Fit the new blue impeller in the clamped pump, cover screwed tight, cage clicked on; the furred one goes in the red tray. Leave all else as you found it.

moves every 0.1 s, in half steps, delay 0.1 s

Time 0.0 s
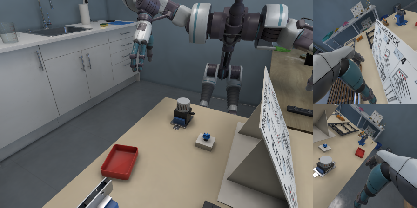C530 R486569455501600500468500405119t521486652i530630654m506630655e455491587 L619570378500600501532499595119t522514652i530370654m506370654e727568430

hold
L500486500
L500468500
L500444500
L500426500
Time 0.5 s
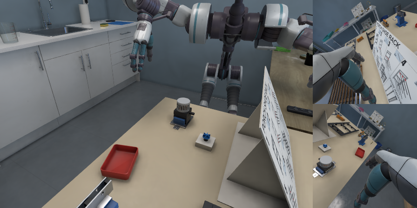C530 R486569455500600500468500405119t521486652i530630654m506630655e455491587 L619564377499600501532500595119t522514652i530370654m506370654e726565428

L498416501
L498420501e480452480
L500432500e495438489
L503446501e499446494
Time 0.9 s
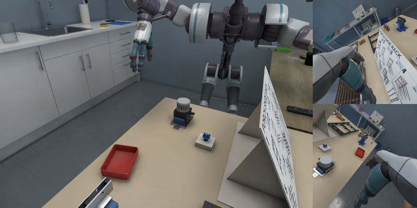C530 R486569455500600500468500405119t521486652i530630654m506630655e455490587 L619548377500600501532500595119t522514652i530370654m506370654e722556425

L503466501e498474495
L500486500e497492497
Le500498500
hold
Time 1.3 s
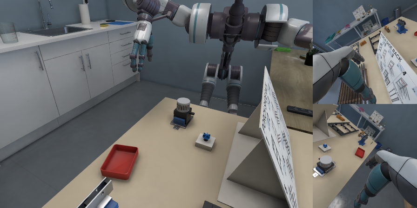C530 R486569455500600500468500405119t521486652i530630654m506630655e455490587 L619543377500600501532500595119t522514652i530370654m506370654e722552424

hold
hold
hold
B500498500
B499496501
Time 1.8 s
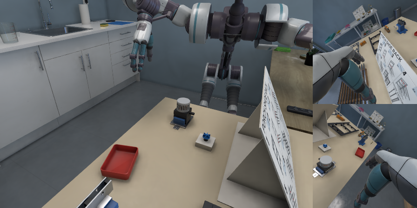C530 R486569455500600500468500405119t521486652i530630654m506630655e455491587 L619543378500600501532500595119t522514652i530370654m506370654e722552424

B498493502
B497490503
B497486503
B496483504
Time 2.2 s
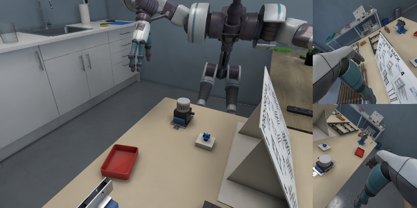C530 R483569456500600500469500405119t521486652i530630654m506630655e452490588 L617543380500600501531500595119t522514652i530370654m506370654e719552427

B496481505
B495479506
B495476506
B494473507
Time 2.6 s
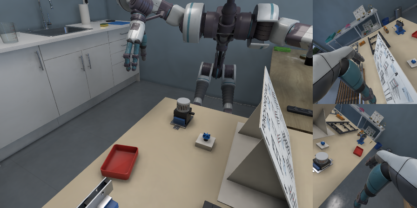C530 R478569459500600500470500405119t521486652i530630654m506630655e444491590 L613544384500600501529500596119t522514652i530370654m506370654e714552433

B494471507
B493469508
B492467508
B492465509
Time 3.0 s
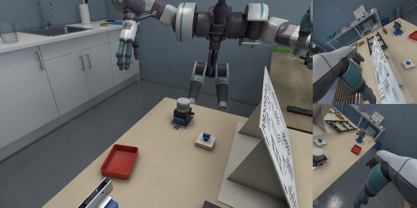C530 R469569462500600500472500404119t521486652i530630654m506630655e432491593 L605544391500600501527500596119t522514652i530370654m506370654e705552442

B492464509
B492463510
B491461510
B491460510
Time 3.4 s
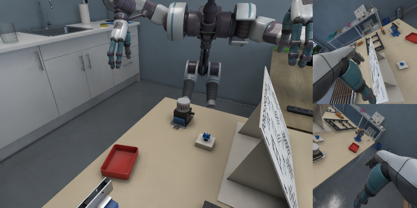C530 R458569466500600500475500403119t521486652i530630654m506630655e417491596 L597544399500600501525500597119t522514652i530370654m506370654e695552453

B491459510
B491459510
B491459511
B491459511
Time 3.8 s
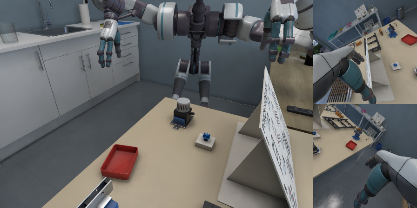C530 R446569471501600500478500402119t521486652i530630654m506630655e402491599 L586543407500600500522500598119t522514652i530370654m506370654e683552464

B491458511
B491459510
B491459510
B491460510
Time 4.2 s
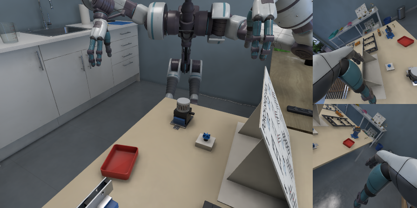C530 R433569474501600500481500402119t521486652i530630654m506630655e386491601 L576543416500600500519500598119t522514652i530370654m506370654e671552475

B491461510
L500500500 B491463509
B492464509
B492466509
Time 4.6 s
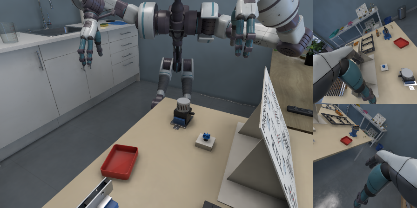C530 R422569478500600500484500401119t521486652i530630654m506630655e371491603 L566543423500600500516500599119t522514652i530370654m506370654e660552485

B493467509
B493469508
B494471507
B494474506
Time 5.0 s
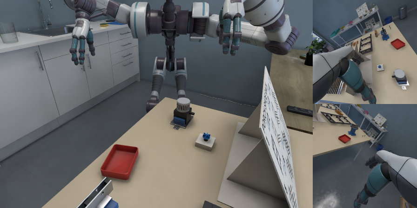C530 R413569480501600500486500401119t521486652i530630654m506630655e358491604 L558543429500600500514500599119t522514652i530370654m506370654e650552493

B494477506
B495479506
B496481505
B497484504
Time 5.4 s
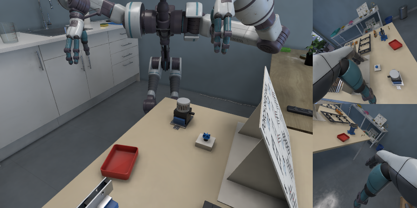C530 R407569482500600500488500401119t521486652i530630654m506630655e350491604 L553543433500600500512500599119t522514652i530370654m506370654e644552498

B497487503
B497490502
B498493502
B499496501
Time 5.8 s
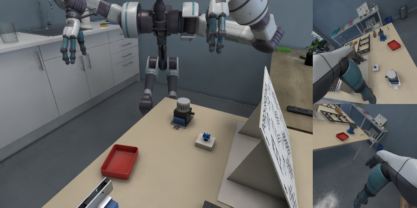C530 R403569482501600500489500401119t521486652i530630654m506630655e346491605 L549543434500600500511500599119t522514652i530370654m506370654e640552501

hold
hold
hold
hold
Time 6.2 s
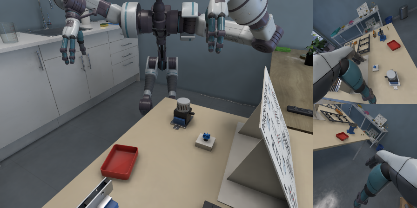C530 R403569482500600500489500401119t521486652i530630654m506630655e345491605 L549543434500600501511500599119t522514652i530370654m506370654e640552501

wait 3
Li501500500
Li502500500m501500500
Li503500500m502500500
Lm503500500
hold
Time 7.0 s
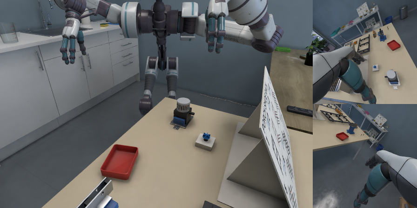C530 R403569482500600500489500401119t521486652i530630654m506630655e345491605 L549543434500600500511500599119t522514652i532371654m507370654e640552501

hold
Li501500500
hold
L497508499t500498501i500505501m500503500
L488528499t500494501i500509501m500506500
L476554495t500491501i500511500m500509500
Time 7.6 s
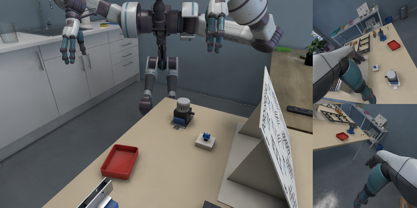C530 R403569482500600500489500401119t521486652i530630654m506630655e345491605 L549545434500600500511500599119t522513652i533374654m509372654e640553501

L466580491t500489501i500510500m500510500
L458598490t500489501i500510500m500511500
L457610491i500510500m500511500e492548501
L456608493i500511500m500511500e490548502
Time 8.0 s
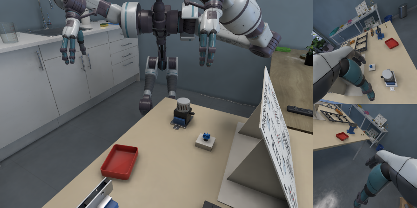C530 R403569482500600500489500401119t521486652i530630654m506630655e345491605 L541562433500600501511499599092t522499656i533388655m509384654e638562501

L460596493497500499500t500499498i500505500m500511500e487542499
L464580494t500495499i500505500m500505500e487536499
L473564494t500492499i500504500m500505500
L483544496t499490500m500504500
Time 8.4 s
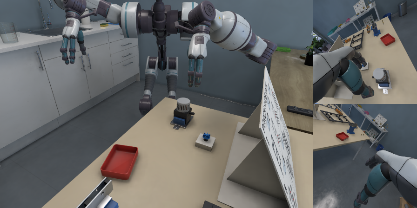C530 R403569482500600500489500401119t521486652i530630654m506630655e345490605 L534581431500600500511500599078t522494653i533397655m509395654e635570501

L491522500t500498500m500503500
Lt500490500i500506500m500507499
L500498500t500499500i501500500m500501500
Lt500498500i500501500m500501500
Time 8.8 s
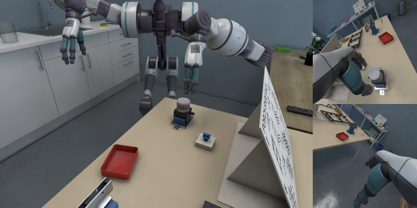C530 R403569482500600500489500401119t521486652i530630654m506630655e345490605 L532585431500600500511500599063t522485653i533402655m509402654e634571501

Lt500501500i500497500m500497501
L499502498t500499500i500501500m500501500
L490514491m500501500
L479532483t500495500i500503500m500503500
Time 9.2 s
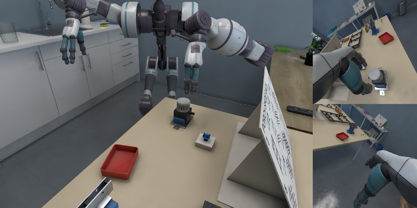C530 R403569482500600500489500401119t521486652i530630654m506630655e345490605 L531586430500600500511500599064t522485653i534401655m509401654e634572500

L474552481t500498500i500501500m501500500
L479564483
L488560492i500499500m500499500
L497546497t500499500i500501500m500501500e503516507
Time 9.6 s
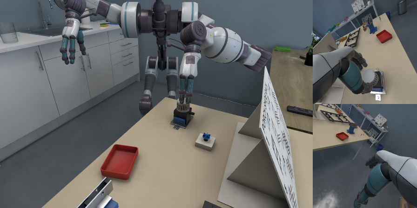C530 R403569482500600500489500401119t521486652i530630654m506630655e345490605 L527597427500600500511500599061t522483653i534402655m509401655e630578500

L500534500t500496500i500505500m500505500
L502526499t500495500m500505500
L500516500t500495500i500505500m500505500
Lt500496500i500505500m500505500
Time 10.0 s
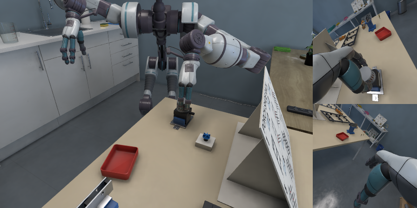C530 R403569482500600500489500401119t521486652i530630654m506630655e345491605 L527603427500600500511500599052t522479653i534407655m509406654e631580501

Lt500501500i500501500m500505500
Lt500498500i500502500m500501500
Lt501485498i499508499m499506498
Lt502472494i499514497m499512496
Lt503466491i498516496m499515495
L500492500500506500500t503468492i498516496
